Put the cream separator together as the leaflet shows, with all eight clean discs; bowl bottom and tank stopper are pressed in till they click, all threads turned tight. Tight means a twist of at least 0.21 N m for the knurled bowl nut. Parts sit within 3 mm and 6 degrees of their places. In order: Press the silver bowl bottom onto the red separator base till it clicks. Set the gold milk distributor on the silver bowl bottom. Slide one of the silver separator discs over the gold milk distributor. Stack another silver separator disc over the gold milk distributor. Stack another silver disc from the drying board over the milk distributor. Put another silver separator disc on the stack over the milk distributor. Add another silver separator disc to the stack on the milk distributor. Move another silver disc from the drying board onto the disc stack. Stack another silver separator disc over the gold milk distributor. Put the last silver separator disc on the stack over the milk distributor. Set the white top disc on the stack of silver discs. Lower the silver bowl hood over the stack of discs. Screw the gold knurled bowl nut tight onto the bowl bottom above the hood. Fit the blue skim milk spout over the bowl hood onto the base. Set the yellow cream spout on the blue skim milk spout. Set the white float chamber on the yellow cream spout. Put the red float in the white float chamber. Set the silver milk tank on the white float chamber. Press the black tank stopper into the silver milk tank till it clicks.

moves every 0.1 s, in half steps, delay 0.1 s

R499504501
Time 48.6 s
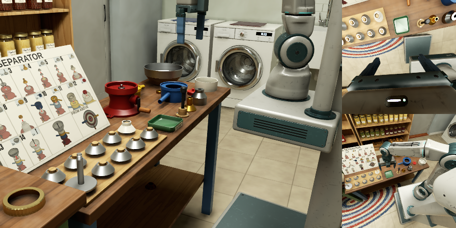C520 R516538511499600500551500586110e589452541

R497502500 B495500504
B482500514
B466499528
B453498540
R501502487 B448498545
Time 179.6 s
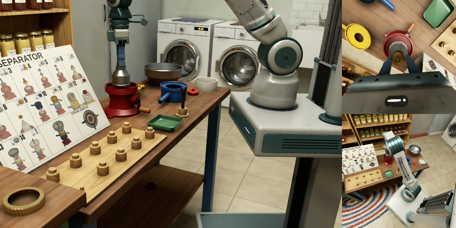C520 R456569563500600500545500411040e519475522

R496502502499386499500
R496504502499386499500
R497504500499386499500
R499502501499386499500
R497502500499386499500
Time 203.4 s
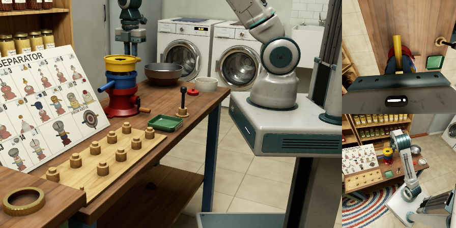C520 R463571580501600500591499458016e521475534

hold
hold
hold
R497502503
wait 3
R499504501
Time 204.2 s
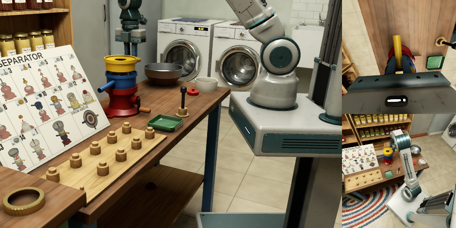C520 R463571581501600500591499458016e521475534

R499508504
R499516504
R499524501
R497522500
R497514500
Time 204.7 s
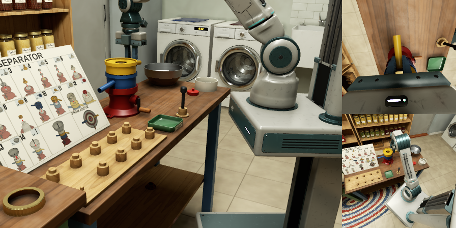C520 R464574581501600500591499458016e520476535

R496508502
hold
hold
hold
R497502500501500501528
hold
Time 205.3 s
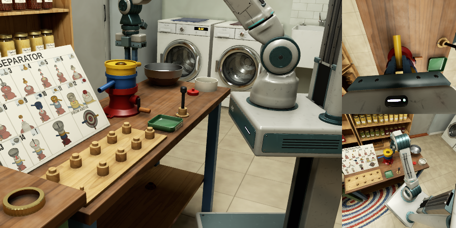C520 R464575581500600500591500458019e520476535

hold
hold
R497500500
R499482501
R502460504
R518448516
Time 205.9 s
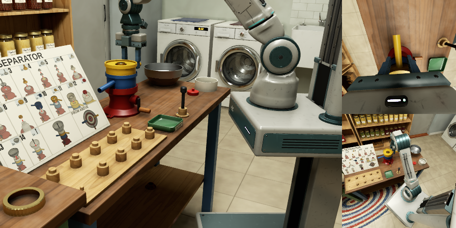C520 R464572581500600501591500458044e522474534

R540450530
R573476554499500499500
R597504572
R608528580
R607536578
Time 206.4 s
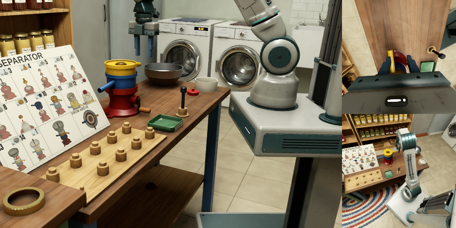C520 R481566593500600500591500458044e532468539

R605542574
R604544576
R605546577
R605546577
R605546574
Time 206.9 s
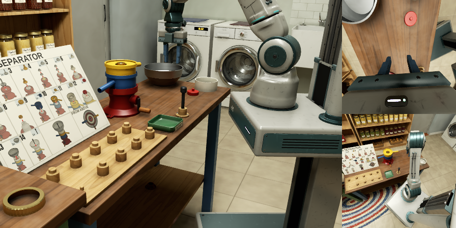C520 R509576613500600500591500458044e538469551

R605544574
R605544577500500500500
R607546576
R605546574
R602544572
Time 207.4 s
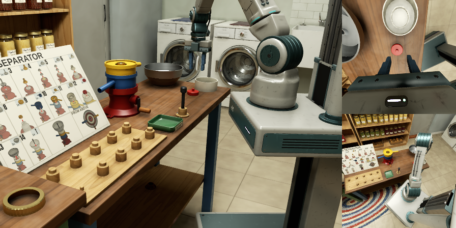C520 R537588632500600500591500458044e545475568

R590540564
R574536555
R552532538
R533528523
R513518512
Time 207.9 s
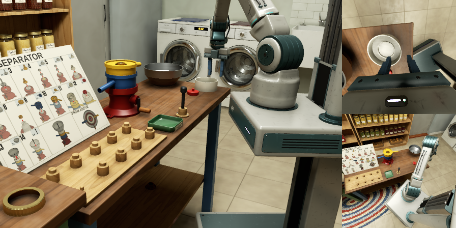C520 R557597646500600500591500458044e551482581

hold
hold
hold
hold
R499526499499500499479
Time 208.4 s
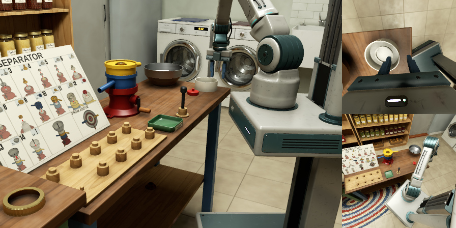C520 R558598647500600501591500458044e551483581

R497548497
R496550499
R497534500
R497516500
R499508501
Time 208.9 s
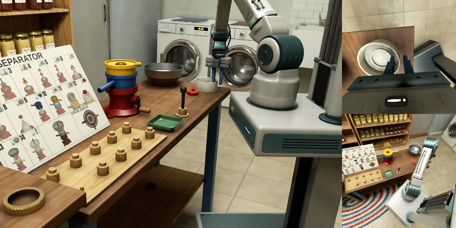C520 R558607647500600500591500458023e550488585

hold
hold
R497502500500500500477
hold
hold
hold
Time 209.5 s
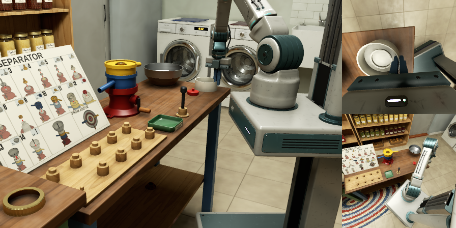C520 R558607647500600500591500458002e550488585

R499500499500500500500
R496484496
R488464489
R469448472
R449444452
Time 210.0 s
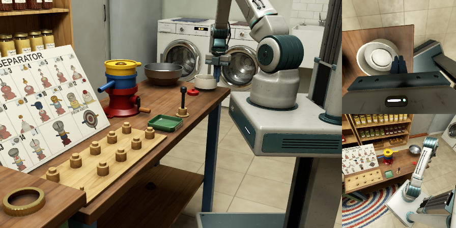C520 R555600645500600500591500458001e549483581

R429442435
R419442423
R413440418
R413442418
R411442416
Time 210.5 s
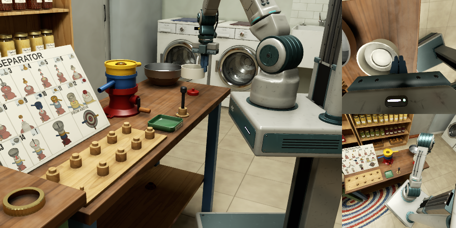C520 R535584625500600500591500458001e544470560

R413442418
R413442415
R411442416500500500500
R411442416
R413444418
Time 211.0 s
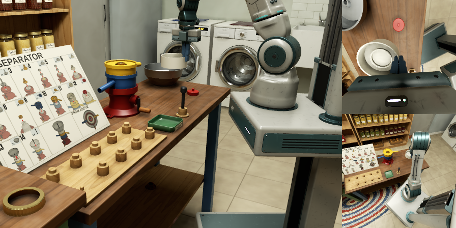C520 R513569603500600500591500458001e545462541

R411446416
R410450415e536478457
R407460412
R405470411
R402486408
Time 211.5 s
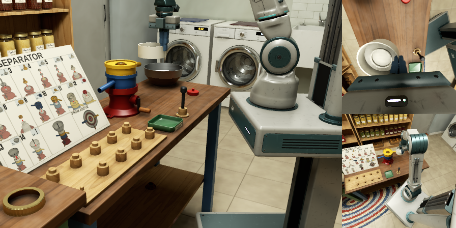C520 R490556580500600500591500458001e545460531

R405496408
R414502419
R428504431
R447508451
R463508467
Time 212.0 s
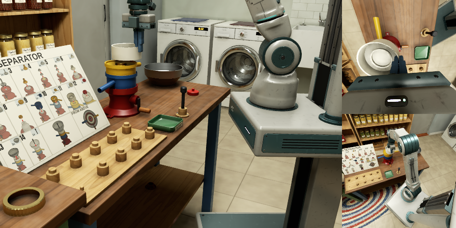C520 R470556561501600500591499458001e536463525

R479506484501500501500
R491504495
hold
hold
R494504500
R493506499
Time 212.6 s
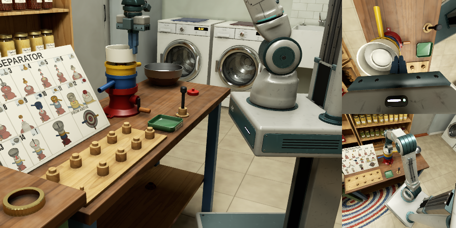C520 R468557558500600500591500458001e535464524

R496514499
R497520500
R497520500
R497516500
R497510500
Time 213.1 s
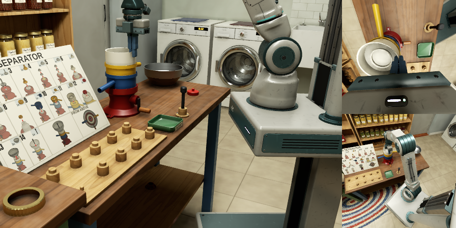C520 R468560558500600500591500458001e533465524

hold
hold
R497502500500500500522
hold
hold
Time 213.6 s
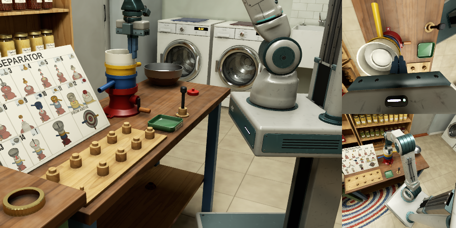C520 R468561558500600500591500458023e533465524

hold
R497492503
R499472501
R500448503
R503428508
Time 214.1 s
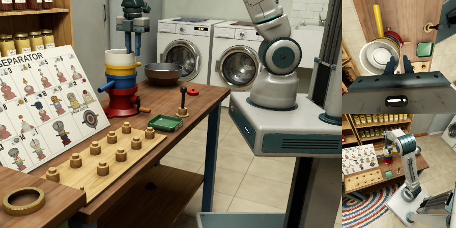C520 R468555558500600500591500458023e536464524

R520446528
R548496558
R567542581
R572564588
R570570583
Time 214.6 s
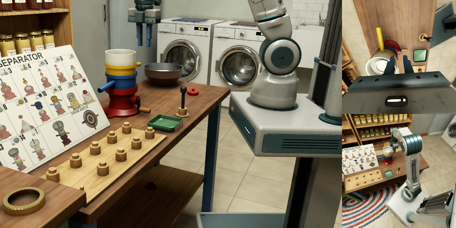C520 R481555573500600500591500458023e541461528

R569572582
R569572585
R569570585
R570570583
R572570582499500499500
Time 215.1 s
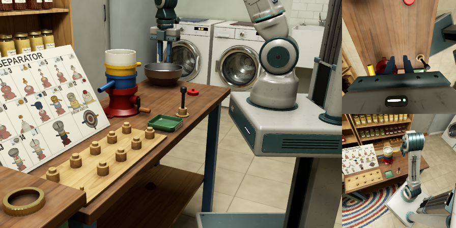C520 R499573595500600500591501458023e539465539

R572572582
R570572583
R570570583
R569570582
R564566575
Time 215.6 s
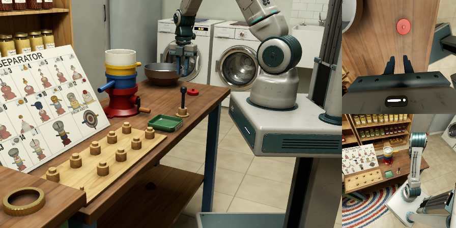C520 R517589614500600499591500458023e536471554

R555560565
R541550550
R528540532
R514526518
R505514507
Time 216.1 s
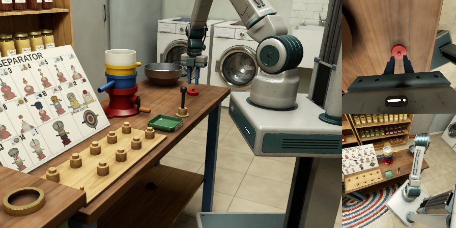C520 R529602628500600500591500458023e537481570

hold
hold
hold
R497516500500500500513
R497530500
R497532500
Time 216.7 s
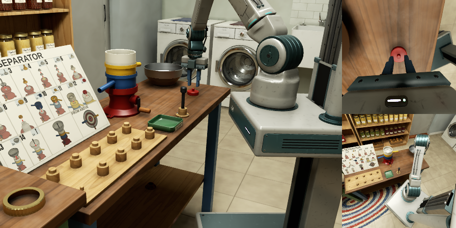C520 R529606628500600500591500458036e537483572

R496522499
R497512500
hold
hold
R497502500
R497502500500500500473
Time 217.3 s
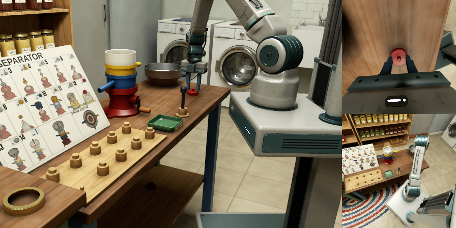C520 R528608628500600500591500458036e536484573

hold
hold
hold
R497500500500500500497
R494484498
R490464494
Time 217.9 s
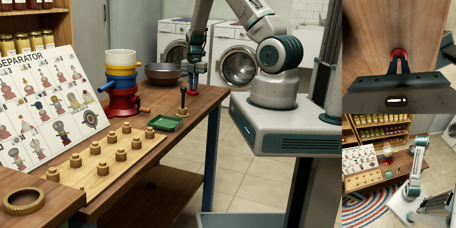C520 R528608628500600500591500458011e536483572

R475448480
R458440463
R439432449
R427428438e517446430
R421428433e520450429
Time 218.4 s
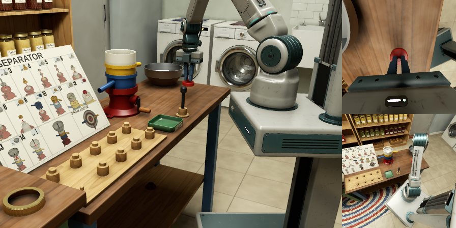C520 R518592619500600500591500458011e536474558

R422428434e523454432
R422428434e524460433
R419428434e527464439
R419430434
R421430433
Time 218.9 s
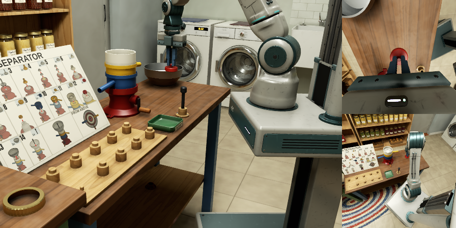C520 R498573602500600500591500458011e537467542

R421428433
R421428433
R419430434500500500500
R421434433
R415448427
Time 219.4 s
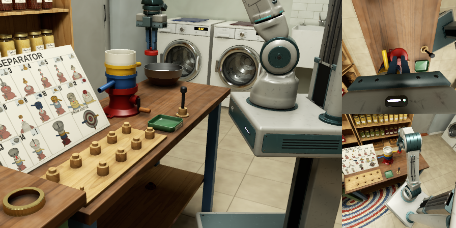C520 R479554584500600500591500458011e536464532

R412468425
R416488432
R430502441
R448510457
R464514471
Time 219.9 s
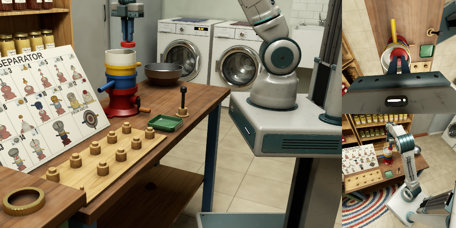C520 R459547567500600500591500458011e528469527

R479510487
hold
hold
hold
R496508502
R496514502
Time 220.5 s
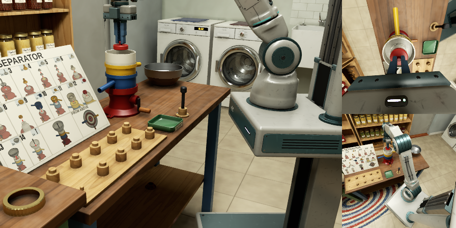C520 R456549564500600499591500458011e526470527

R496522502
R497526500
R497534500
R494536500
R496530502
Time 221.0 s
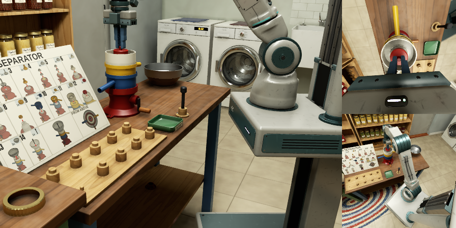C520 R456555564500600499591500458011e525471527

R497518500
R497508500
hold
hold
hold
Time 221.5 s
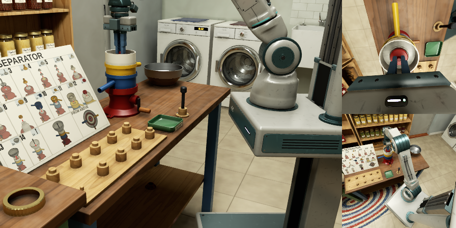C520 R456558564500600499591500458011e524472527

R497502500501500499525
hold
hold
hold
R496498502
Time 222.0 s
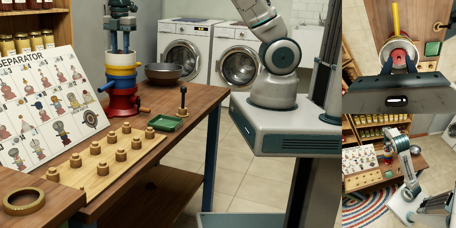C520 R456558564500600500591500458036e524472527

R496482502
R499464507
R509460532
R521472561
R528500592
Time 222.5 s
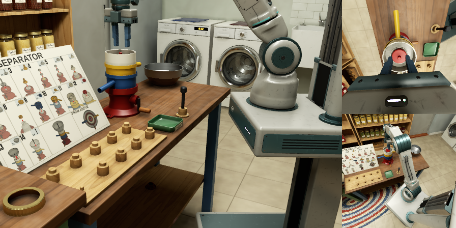C520 R458551570500600500591500458036e526470529

R535528611
R539544619
R540548621
R540546618
R540546618
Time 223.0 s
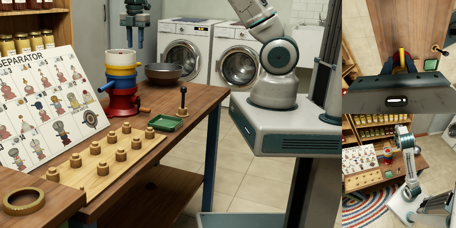C520 R468560600500600500591500458036e524476543

R540546618
R539548619
R539548619
R540548618
R540546618
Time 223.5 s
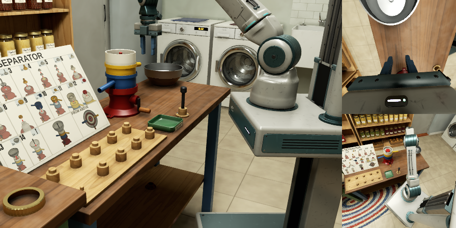C520 R479571631500600500591500458036e522487562

R540548618500500500500
R540548618
R538548614
R533544601
R527540585
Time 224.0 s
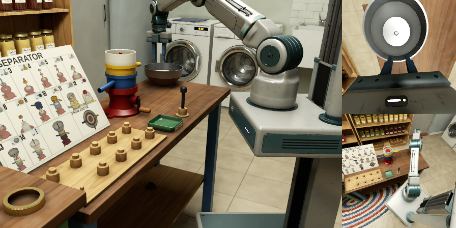C520 R490583660500600500591500458036e525508584

R516534560
R510528540
R503516521
hold
hold
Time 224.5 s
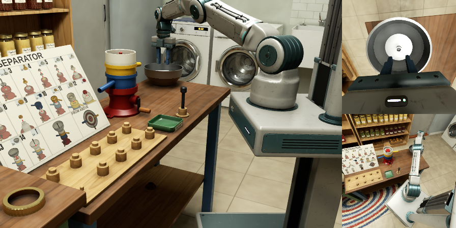C520 R494588670500600500591500458036e528519591

hold
R497522503500500500509
R497544503
R497566503
R498574506
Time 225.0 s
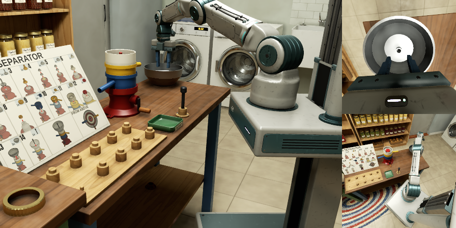C520 R494595670500600500591500458045e527522592

R499574504
R499566504
R497546503
R496528504
R495514503
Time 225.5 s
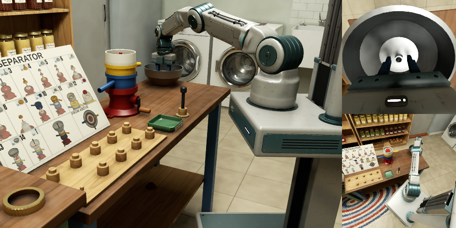C520 R494609670500600500591500458045e527529594

R496508502
hold
hold
R497502503500500500460
R497502503500500500460
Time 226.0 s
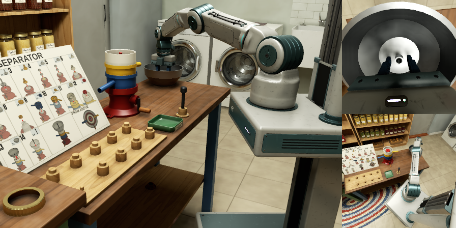C520 R494610670500600500591500458039e527529594

R497502503500500500461
hold
R497500503
R496484499
R494464492
R485444471
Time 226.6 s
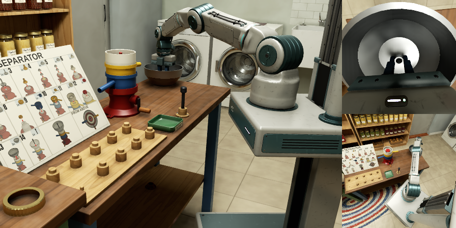C520 R494608670500600500591501458023e526526592

R478436449
R467432426
R465432410
R461432402
R461430402
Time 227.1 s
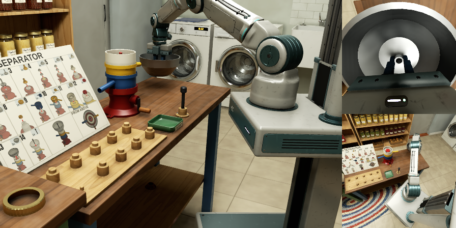C520 R487591652499600500591501458023e522502577

R461430402
R463432403
R461432402
R461432402
R461432402
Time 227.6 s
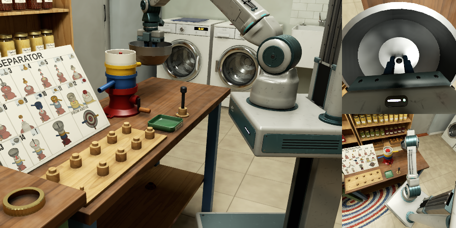C520 R478573626500600500591500458023e522484557

R461432402
R460432400
R460434400
R460438398
R459446395
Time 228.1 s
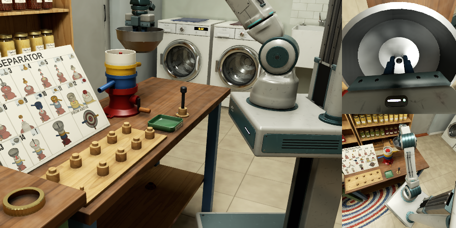C520 R468555599500600500591500458023e525473540

R456464389
R455484388500500500500e534464453
R458498399
R465502416
R475504438
